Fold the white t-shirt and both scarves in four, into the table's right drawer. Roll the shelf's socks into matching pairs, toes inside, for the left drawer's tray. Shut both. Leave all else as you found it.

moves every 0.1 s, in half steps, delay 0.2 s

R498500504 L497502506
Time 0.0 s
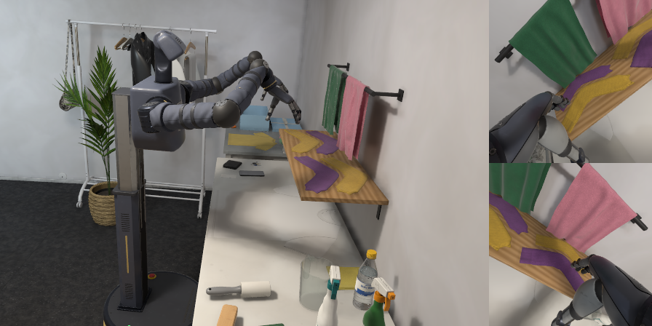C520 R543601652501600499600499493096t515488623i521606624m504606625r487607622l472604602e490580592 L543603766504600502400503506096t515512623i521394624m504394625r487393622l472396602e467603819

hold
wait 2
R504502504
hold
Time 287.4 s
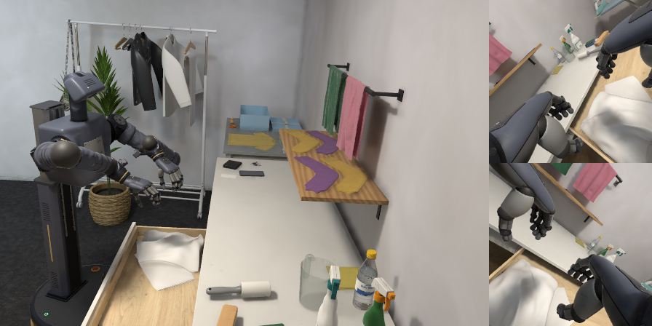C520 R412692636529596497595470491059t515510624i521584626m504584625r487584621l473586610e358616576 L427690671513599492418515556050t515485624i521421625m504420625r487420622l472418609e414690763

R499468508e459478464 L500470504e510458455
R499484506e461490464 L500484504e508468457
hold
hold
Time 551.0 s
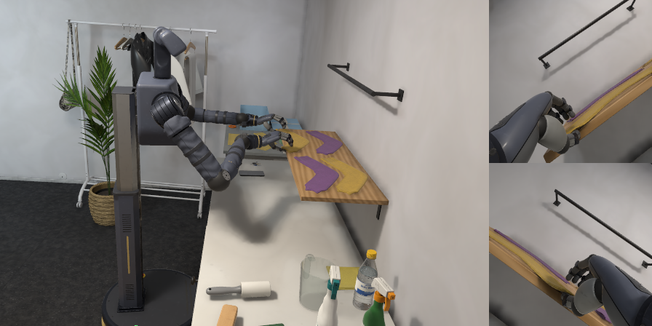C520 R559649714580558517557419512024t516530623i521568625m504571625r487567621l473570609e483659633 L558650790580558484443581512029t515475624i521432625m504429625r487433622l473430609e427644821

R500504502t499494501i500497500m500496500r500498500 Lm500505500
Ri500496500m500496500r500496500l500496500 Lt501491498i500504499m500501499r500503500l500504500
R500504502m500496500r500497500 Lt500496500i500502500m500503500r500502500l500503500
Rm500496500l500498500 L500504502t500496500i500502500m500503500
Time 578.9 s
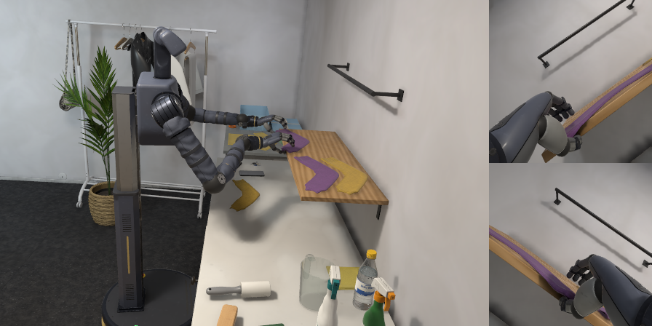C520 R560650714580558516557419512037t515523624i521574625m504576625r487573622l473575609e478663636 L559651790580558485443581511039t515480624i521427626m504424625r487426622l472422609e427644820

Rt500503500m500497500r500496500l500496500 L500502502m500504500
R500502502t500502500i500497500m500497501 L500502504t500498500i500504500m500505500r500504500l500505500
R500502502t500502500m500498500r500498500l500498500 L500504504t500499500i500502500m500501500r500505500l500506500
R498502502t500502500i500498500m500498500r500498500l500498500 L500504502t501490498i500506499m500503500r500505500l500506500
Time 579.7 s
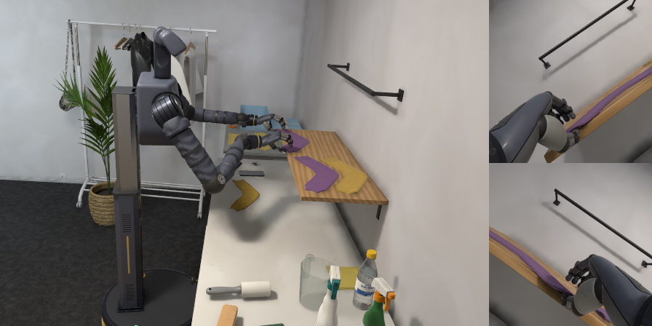C520 R559649714580558516557419512022t516530623i521566625m504569625r487565622l473567609e478663635 L558650790580558484443581511021t516470623i521436625m504433625r487436622l472433609e427643821

Rt500504500i500498500r500498500l500498500 Lt499498501i500502500m500503500r500501500l500502500
R500504502t500504500m500499500r500498500l500498500 L502504502t499500500i500500501m500501500r500503500l500503500
Rt500507499i500496499m500498500r500497500l500497500 Lt499503501i500498501m500500501r500503500l500503500
Rt500505499m500498500 Lt500497499i500503499m500502500r500505500l500505500
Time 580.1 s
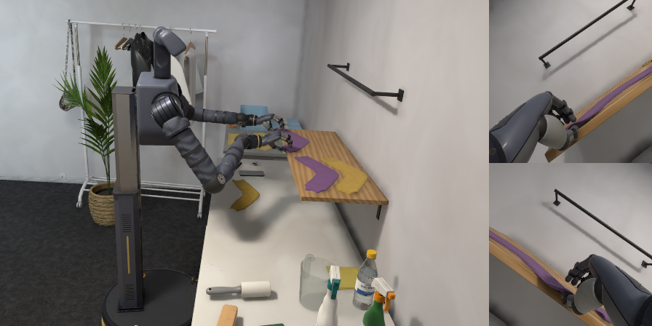C520 R558649714580558516557419512019t516532624i521565625m504566625r487563622l473565609e478663635 L557649790580558484443581511007t516462622i521442624m504438624r487438622l473436609e426643821

Ri500497500m500498500r500498500l500498500 Lt501496499i500504499
Rt500504499i500498500m500498500r500498500l500498500 Lt501495499
Lt499504503i500497502m500501501r500497500l500497500
R502504502t500504499i500498500m500498500r500498500l500498500 L500506502t500497500i500501500m500502500r500501500l500501500
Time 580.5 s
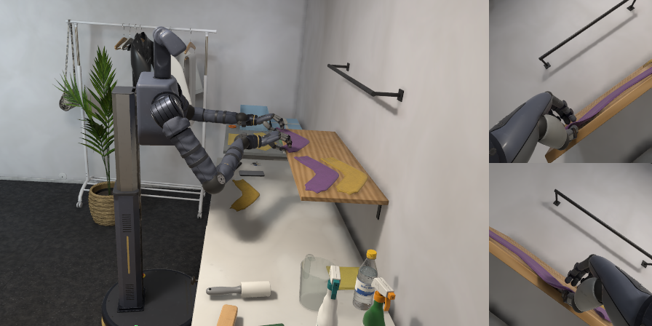C520 R558649714580558516557419512013t516534624i521561625m504564625r487560622l473562609e478663635 L557649790580558484443581511004t516461622i521444624m504440624r487443622l473441609e426643821

R500506502t500505499 L500508502t501484494i500508497m500506498
L500510504t503472486i499516493m500510496r500505500l500505500
R500508502t500504499i500499500m500498500r500499500l500499500 L500508504t504474486i499515494l500503500
Rt500504499i500498499r500498500l500498500 L500508504
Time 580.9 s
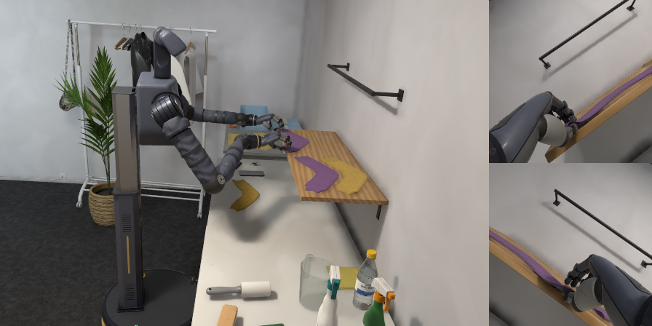C520 R558649714580558516557419512007t516538623i521559625m504562625r487558622l473560609e478663635 L557650790580558484443581511000t515457622i521443624m504444624r487444622l472442609e426644821

R498508504t499498502i500498501m500498501r500499500l500499500 L500508504t504476488
Ri500498501m500496501 L500508504i499517493m501507497l500501500
Rt500499500i500499500m500499500r500498500l500498500 Lr500501500
R502506502500500500500t501515494i499491496m500494497r500496500l500496500 Lt504480490i500517494m501507498l500502500
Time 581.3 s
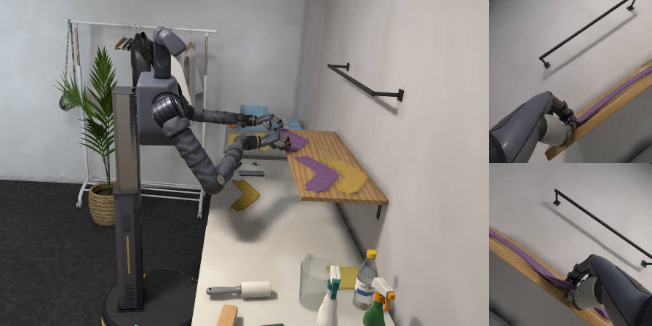C520 R557650714580558516557419512004t515540624i521557626m504560626r487557622l473559609e477664635 L557650790580558484443581511000t514455621i520442625m504444624r487446622l473444609e426644821

Rt502522491i499488495m500493497r500495500l500495500 Lt505479489i501518493
Rt502521491i499488495 Lt505476488i500519493m500508497r500501500
Rt502521491m501495499 Lt505475487i499519492m500508496r500502500l500501500
Ri500486494m501496498 L500504502i499519492
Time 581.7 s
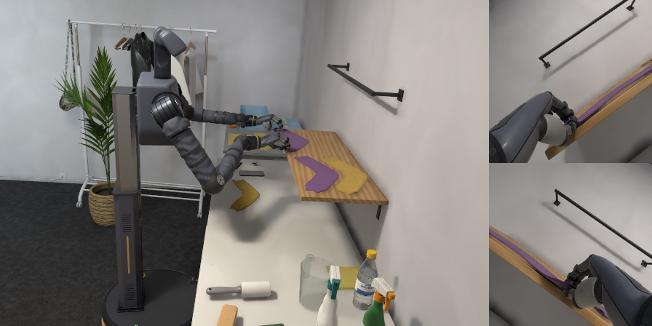C520 R558650714580558517557419512000t516543623i520557625m504554624r487552622l473554609e477664635 L557651790580558484443581511000t514455621i521443625m504444625r487447622l473446609e426644821

Rt503522490 Lm501509496l500501500
Rt503522489i500484494m500495498 Ll500501500
Rt502523489m500495498
hold
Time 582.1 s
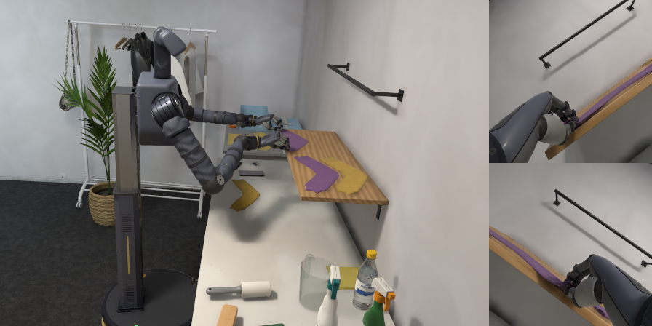C520 R558650714580558517557419512000t517544623i522557625m504554624r487551622l473553609e477664635 L556650790580558484443581511000t514453621i524445625m504444624r487449622l473447609e425644821

Rt502524487i497483493m500495497r500499500l500499500
Rt503525487m500494497 Lt505477487
Ri497482493
Rt504526486
Ri499481492
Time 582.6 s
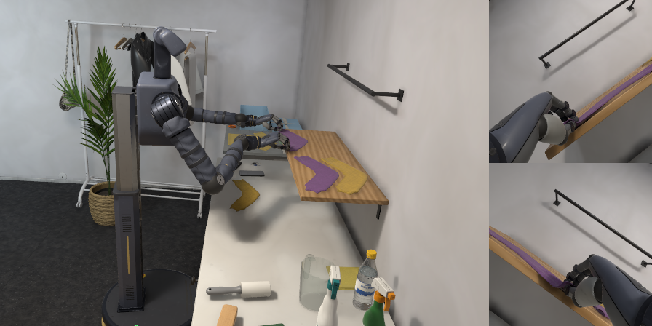C520 R558650714580558517557419512000t515544623i521557626m503553624r487551622l473552609e477664635 L556650790580558484443581511000t514453621i524445625m504444624r487449622l473448609e425644821

R500504504t504527485m501493497
R498504504t504528485i497481491
Ri494483492r500499500
hold
Ri498481491
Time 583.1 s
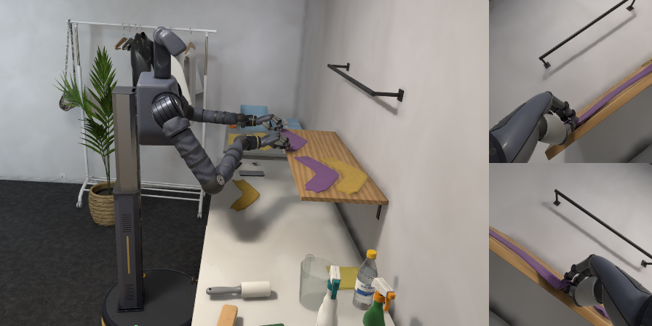C520 R557650714580558517557419512000t514547622i522555625m503554624r487550622l473552609e477664635 L556650790580558484443581511000t514453621i524445625m504444624r487449622l473448609e425644821

Ri492484493l499499500
hold
Ri495482492
Ri500480491m502490495
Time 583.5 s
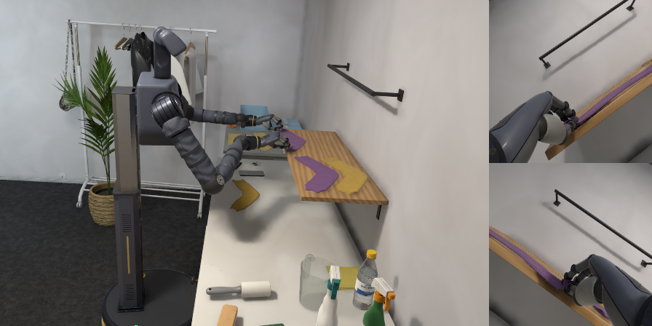C520 R557650714580558517557419512000t514550621i522556626m503556625r487550622l472552609e477664635 L556650790580558484443581511000t514453621i524445625m504444624r487449622l473448609e425644821

Rt507523487
Rt506523487m502489495
Ri493483492
Ri491486493
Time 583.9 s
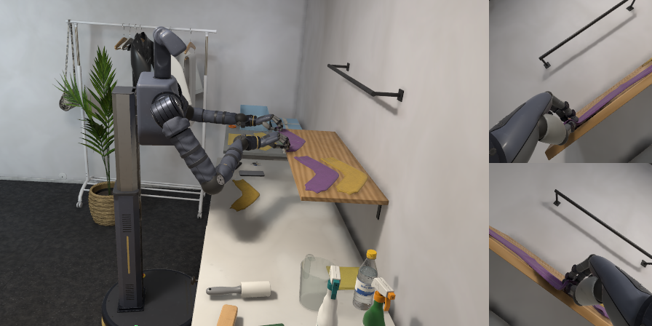C520 R557650714580558517557419512000t514551620i528553625m503557626r487550622l472552609e477664635 L556650790580558484443581511000t514453621i524445625m504444624r487449622l473448609e425644821

hold
R498496504500500502500 L498498502500500502500
R490482503497500508500i498481492 L494484503501500506500
R484472502497500510500 L487474505503500510500
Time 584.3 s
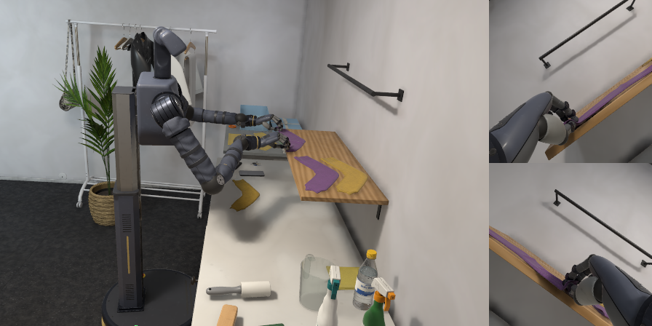C520 R557650714580558517557419512000t509552619i520556625m503560627r487550622l472552609e477664635 L556650790580559484443581511000t514453621i524445625m504444624r487449622l473448609e425644821

R482470504497500512500i500480491e512486463 L482472502503502512500
R482476504499500512500m501485493e509486465 L480478502501502512500
R480480504499500512500i496484492 L480484502501500512500
R478488502497500512500i499482492 L478492502501500512500
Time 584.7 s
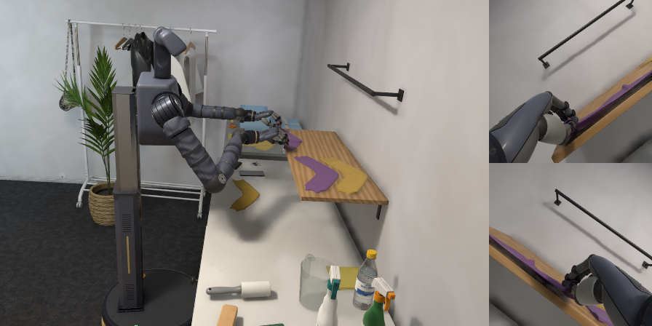C520 R554644714575564516563423513000t509552619i522553625m503561628r487550622l472552609e480661636 L553644790575564486437576513000t514453621i524445625m504444625r487449622l473448609e423636826

R476496502497500512500t511520489 L472496501503500512500
R470500499497498510500 L466502499503500510500
R464502497497498510500i495489494m502484492r500499500 L460504496501498510500
R460504494497498510500t509519489i496493496l500499500 L454504494501498510500
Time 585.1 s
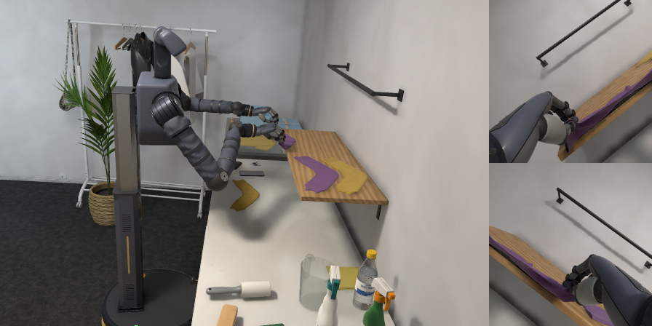C520 R548642714569570515569429515000t510554619i524545622m503561628r487550622l472552609e480661638 L547642790569571487431571514000t514453621i524445625m504444625r487449622l473448609e419631829

R459504492497498510500m502483492e487502447 L451504491501498510500
R461504488497496510500t512518490i500488494e490500441 L451506491501496510500
R467502487497496510500i498491495 L453506489501496510500
R475504484497498510500 L461508486501496510500e505514494
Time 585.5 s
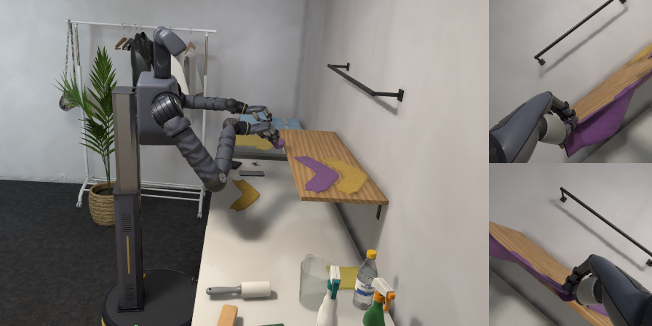C520 R539642712564575515573434517000t508555618i522546622m504562628r487549622l472551609e479662636 L537642788565576489426565513000t514453621i524445625m504444625r487449622l473448609e411628831

R486504483497498508500i500489495 L471508483501496508500
R496506480499496506500 L478508482499496506500
R500508476499496506500 L480510478500496504500
R499508470500496504500 L482512474500496502500
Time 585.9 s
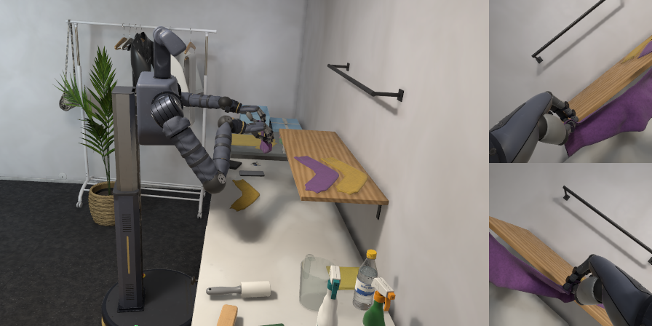C520 R534642708559579515576439520000t507555618i520546623m504562628r487549622l472551609e478662632 L530642783560579492421561512000t514453621i524445625m504444625r487449622l473448609e408627831

R499510466500496502500i500489494 L483512468500494502500
R500512464500496502500 L483514464500494502500
R500514460500496502500 L484516460500496502500
R500516454498496502500e465472380 L486518456500496502500
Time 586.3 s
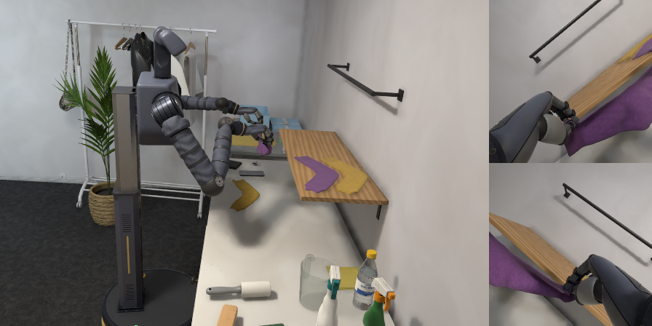C520 R534643700557580517577441523000t506555617i519547623m504562628r487549622l472551609e476662623 L526643776559581494420559509000t514453621i524445625m504444625r487449622l473448609e409634828

R503518450498496502500e462464374 L487518452500494502500
R501516448500496502500 L487520447500494502500
R501518444500496502500 L489520445500496502500
R504520442500496502500 L490522441500496502500
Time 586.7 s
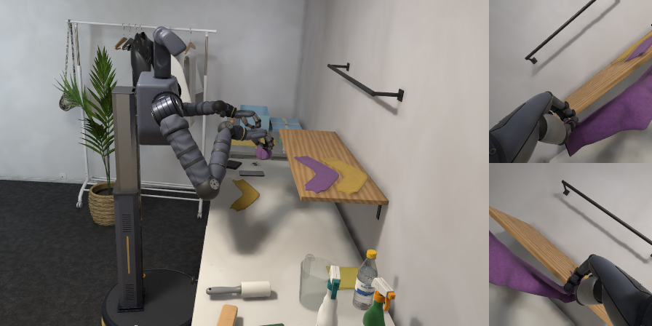C520 R534646689555581518577442526000t505555617i518546622m503562628r487549622l472551609e471658608 L523646765558581496419558506000t514453621i524445625m504444625r487449622l473448609e413645821

R504522438500496502500 L490524439500494502500
R506522434500496502500 L492524435500494502500e573576407
R507522432500496502500 L493524431500496502500
R507518448 L495520447
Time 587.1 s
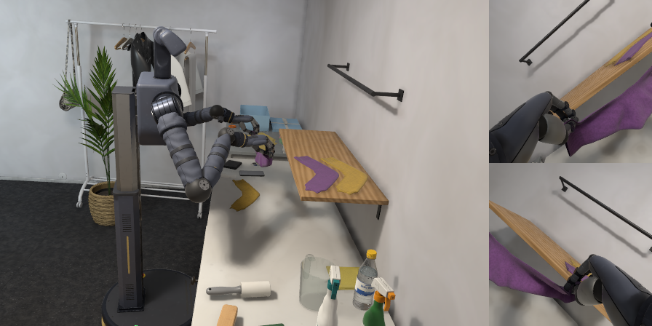C520 R534649676554582521577443529000t505555617i518546622m503562628r487549622l472551609e462650590 L521650751557582498418557503000t514453621i524445625m504444625r487449622l473448609e419657810

R504510478 L498512478498498502500
hold
hold
L501508512500500500500
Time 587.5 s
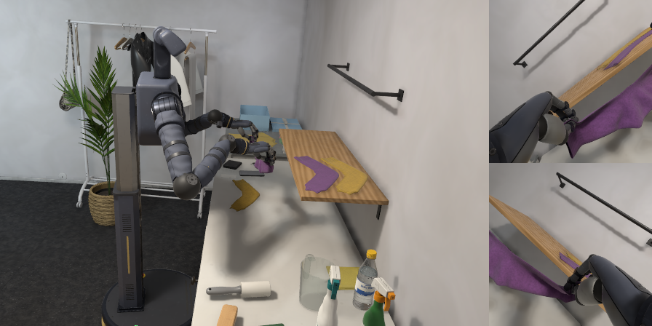C520 R534652666553582522576443530000t505555617i519546622m503562628r487549622l472551609e458643582 L520651740556583499417556502000t514453621i524445625m504444625r487449622l473448609e423663803

hold
L500506504
R502504502
hold
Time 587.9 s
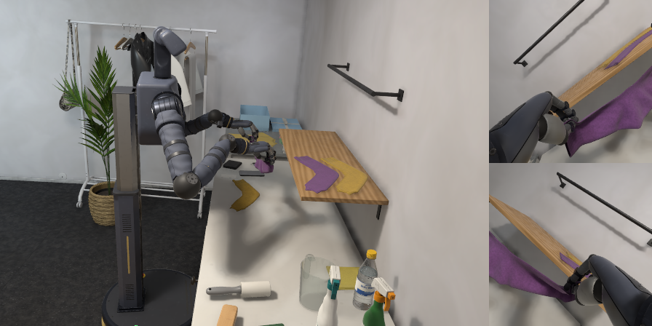C520 R534652666553582522576443530000t505555617i519546622m503562628r487549622l472551609e458644582 L520652741556583499417556502000t514453621i524445625m504444625r487449622l473448609e422662803

hold
R502502504
R502502504500500500500
hold
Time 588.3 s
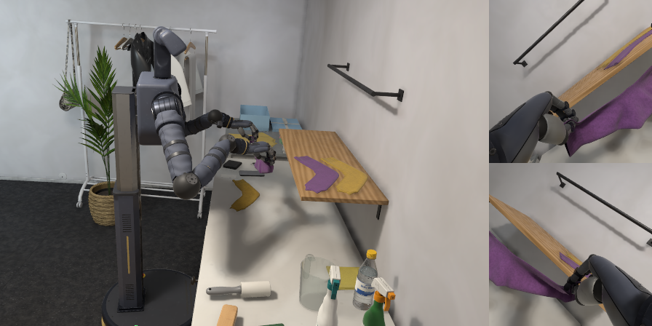C520 R534652666553582521576443530000t505555617i519546622m503562628r487549622l472551609e457643582 L520652741556583499417556502000t514453621i524445625m504444625r487449622l473448609e422662803

R502504504
B500500494
B500500480
B500500462
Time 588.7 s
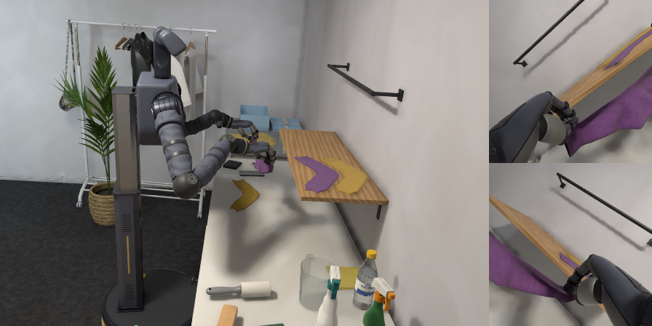C520 R534652666553582522576443531000t505555617i519546622m503562628r487549622l472551609e457643581 L520652741556583499417556502000t514453621i524445625m504444625r487449622l473448609e423662803

R502502500 L500506502 B500500446
R500502498500502500500 B500500437
B500500433
R502504504 B500500435
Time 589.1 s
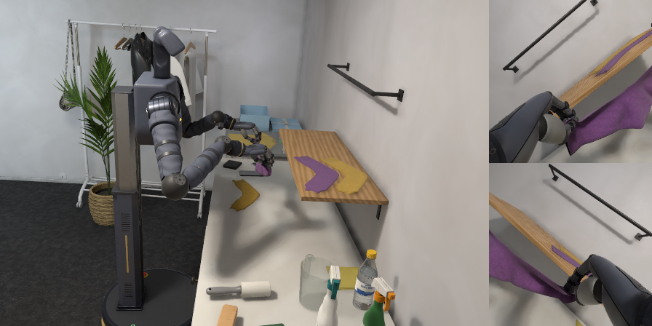C520 R530652650555582515580443521000t505555617i519546622m503562628r487549622l472551609e440643575 L525652726556583492418556512000t514453621i524445625m504444625r487449622l473448609e438663799

L501506508 B500500443
B500500455
R505502507 B500500472
L503506508 B500500489
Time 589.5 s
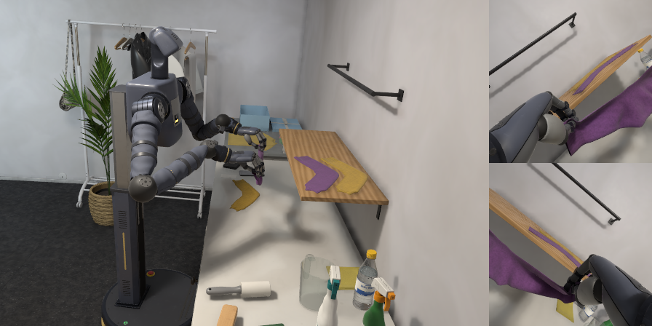C520 R519652627557582505582443506000t505555617i519546622m503562628r487549622l472551609e418643570 L528652703554583482422556527000t514453621i524445625m504444625r487449622l473448609e455663791

R507502509 L503506512
hold
R503504506
hold
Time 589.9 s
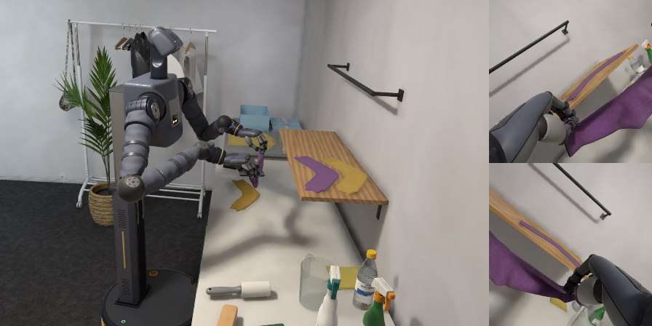C520 R517652624557582503582443503000t505555617i519546622m504562628r487549622l472551609e416643570 L528652699553583480423556529000t514453621i524445625m504444625r487449622l473448609e457662790

hold
hold
L503506506
hold
